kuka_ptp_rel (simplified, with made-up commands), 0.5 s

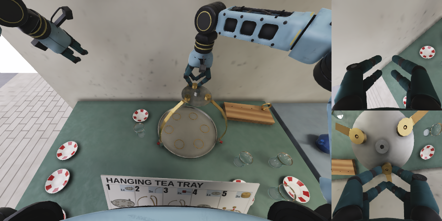R joints 115 25 -112 75 114 -85 -37, 545 -124 299, 1 1 -100, 12 99 1, 16, tips 18 -16 129, 19 17 130, -19 4 126, -19 -6 127. L joints 102 67 -78 103 77 -79 81, 579 327 409, 64 0 -77, -54 -71 -45, 21, tips 19 18 131, 19 -18 131, -19 -18 131, -19 18 131. Torso joints 682. Base. Head 0 52. Camera 129 1 635, 61 0 -79, 0 -100 0

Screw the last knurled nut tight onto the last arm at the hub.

R: PTP_REL {A1 0.34, A2 0.58, A3 -0.37, A4 0.64, A5 0.13, A6 0.17, A7 7.27}
R: GRIP(1.4)
L: GRIP(20.7)
